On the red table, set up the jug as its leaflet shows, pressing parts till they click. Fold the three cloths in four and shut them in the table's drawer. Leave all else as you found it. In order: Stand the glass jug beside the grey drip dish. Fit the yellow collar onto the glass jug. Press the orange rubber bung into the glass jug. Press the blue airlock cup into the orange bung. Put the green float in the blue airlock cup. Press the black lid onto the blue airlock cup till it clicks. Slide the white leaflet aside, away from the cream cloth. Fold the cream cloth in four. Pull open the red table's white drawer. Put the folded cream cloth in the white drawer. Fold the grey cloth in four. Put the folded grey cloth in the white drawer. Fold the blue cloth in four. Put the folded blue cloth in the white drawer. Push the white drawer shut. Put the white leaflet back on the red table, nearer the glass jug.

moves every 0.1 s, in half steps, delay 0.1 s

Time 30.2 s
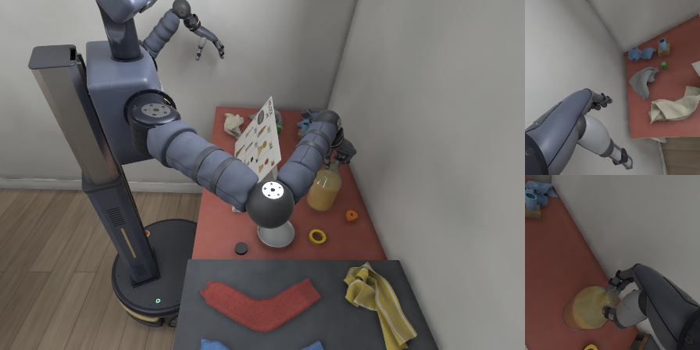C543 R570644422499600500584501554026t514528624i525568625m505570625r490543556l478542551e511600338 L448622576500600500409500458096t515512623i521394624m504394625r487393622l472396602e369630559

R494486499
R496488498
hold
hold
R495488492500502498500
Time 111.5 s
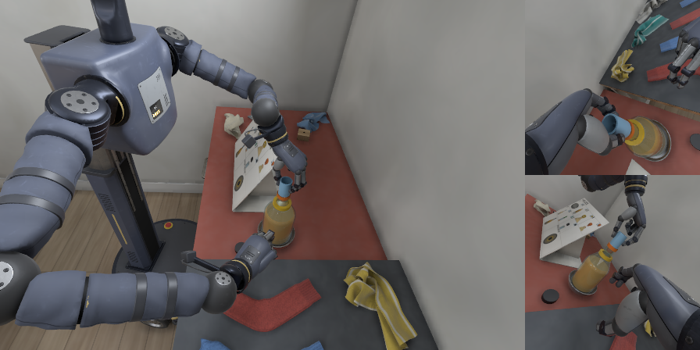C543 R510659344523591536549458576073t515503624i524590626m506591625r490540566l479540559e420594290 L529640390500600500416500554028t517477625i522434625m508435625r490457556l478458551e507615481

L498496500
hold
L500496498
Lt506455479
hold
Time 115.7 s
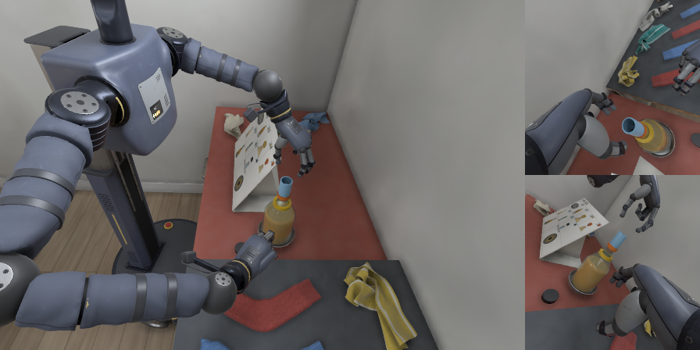C543 R510660344523591536549458576073t515503624i524590626m506591625r490540566l479540559e420594290 L529623394500600500416500554057t515489624i523417626m506418625r490459566l478461560e511606481

L503482540t500491499i500504499m500505499r500500499l500500499
L505482542500502500500t499498500i500502500m500501500r500501500l501500500
L505482546t500492499i500505499m500504499r500500499l501500499
L504482550t500503500i500500501m500499500r500500501l500500501
L504482552i500499500
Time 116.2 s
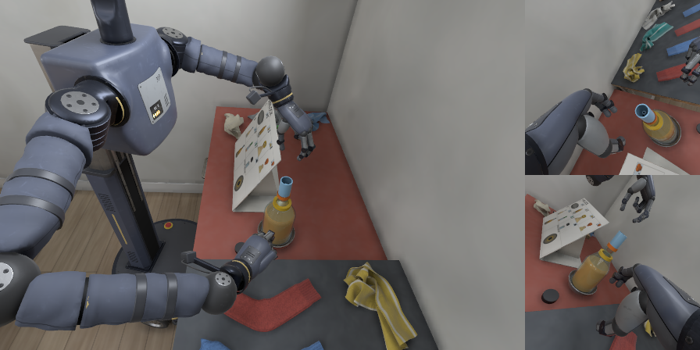C543 R510660344523591536549458576073t515503624i524590626m506591625r490540566l479540559e420594290 L530618405500600500417500555043t515481624i524423625m506423625r490460565l479461559e510605491

L504482554
L504482556
L504484558
L505486560500502500500
L505488562
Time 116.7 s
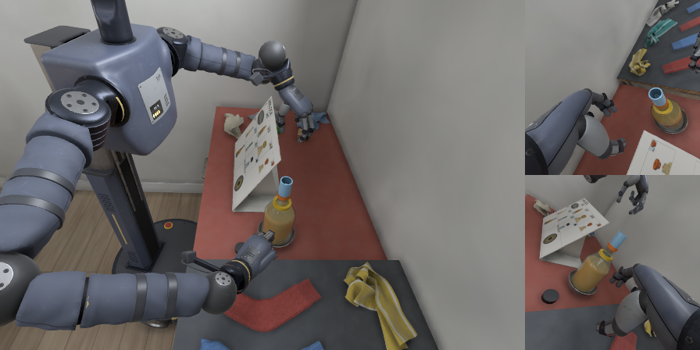C543 R510660344523591536549458576073t515503624i524590626m506591625r490540566l479540559e420594290 L531613421500600500417500555050t515485624i524421625m506421625r490460566l478461560e508604504

L505490564e479492562
L505492566
L505494568
L503496568
L503496570500502500500
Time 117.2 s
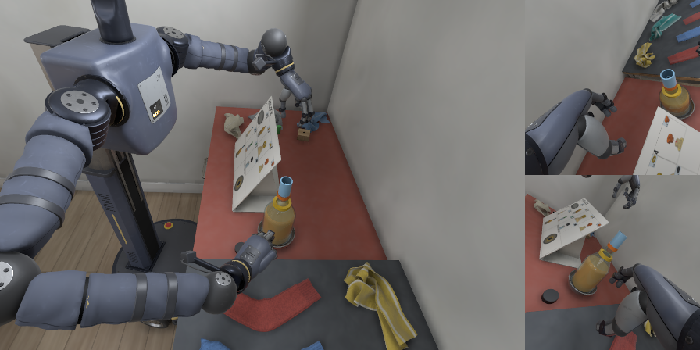C543 R510660344523591536549458576073t515503624i524590626m506591625r490540566l479540559e420594290 L533611438500600500417501556050t515485624i524421625m506421625r490460566l478461560e502603520

L504500574
L504500576
L504502576
L504502578
L504502580502502500500
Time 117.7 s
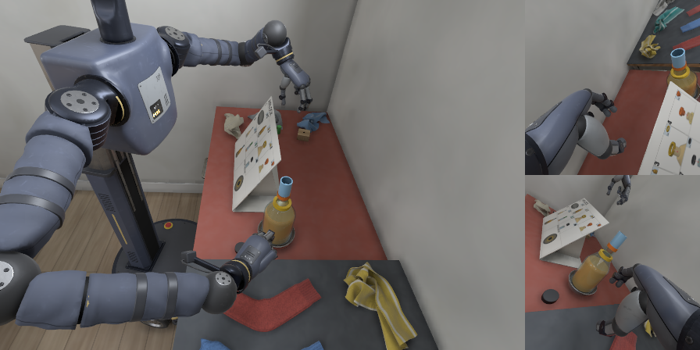C543 R510659344523591536549458576073t515503624i524590626m506591625r490540566l479540559e420594290 L534611459500600499418501557050t515485624i524421625m506421625r490460566l478461560e490602537

L502502582
L502504584
L503504586
L503502586
L503500588500502502500
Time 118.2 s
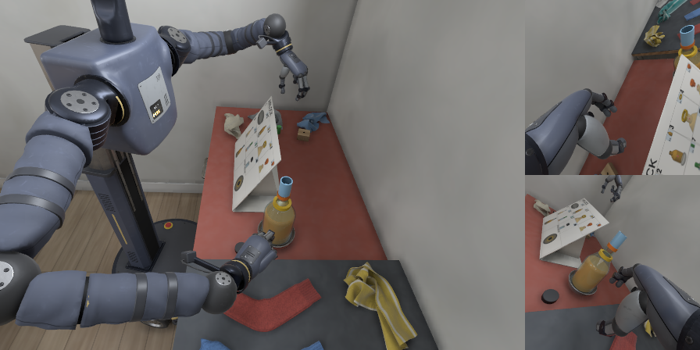C543 R510659344523591536549458576073t515503624i524590626m506591625r490540566l479540559e420594290 L535612481501600500418500557050t515485624i524421625m506421625r490460566l478461560e472597552

L503500588
L503500590
L503502590
L503504588
L503506586500502500500
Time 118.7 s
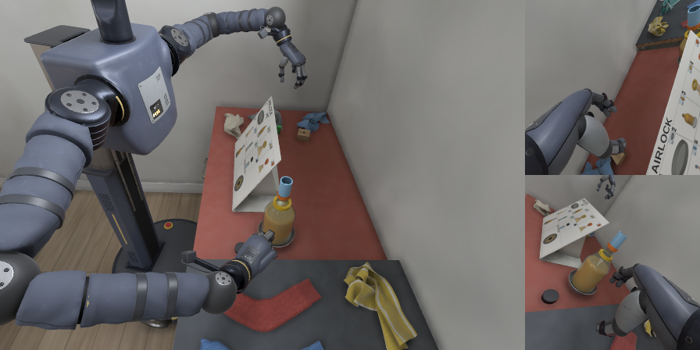C543 R510659344523591536549458576073t515503624i524590626m506591625r490540566l479540559e420594290 L535612506500600500419500558050t515485624i524421625m506421625r490460566l478461560e453585562

L504510584
L504516580e464470505
L502522574
L503526570
L503534564
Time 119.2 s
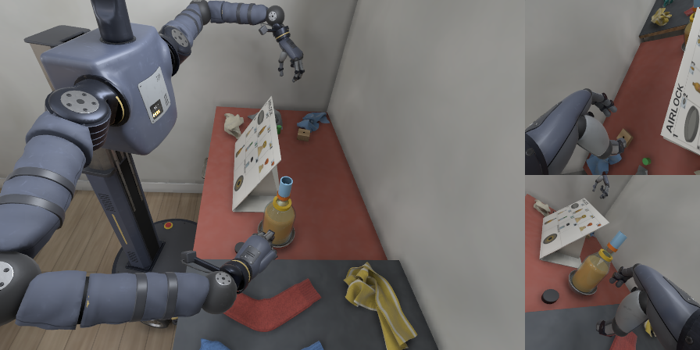C543 R510659344523591536549458576073t515503624i524590626m506591625r490540566l479540559e420594290 L536616527500600500419500559050t515485624i524421625m506421625r490460566l478461560e442574564

L504540556500502500500
L504548550
L503556544
L503562536
L504564530
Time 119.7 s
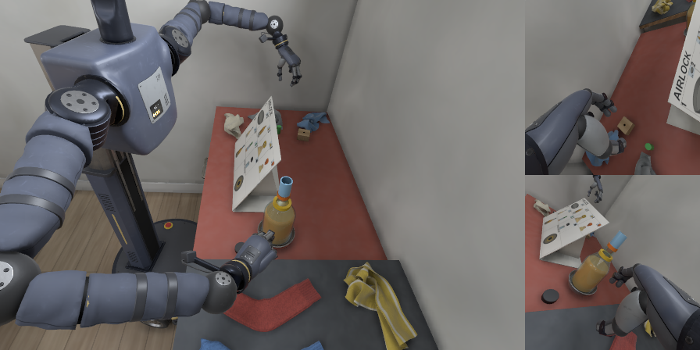C543 R510659344523591536549458576073t515503624i524590626m506591625r490540566l479540559e420594290 L537629541500600500420500560050t515485624i524421625m506421625r490460566l478461560e441573564

L504566526
L504570520500502500500
L503570516
L503568512
L501566510
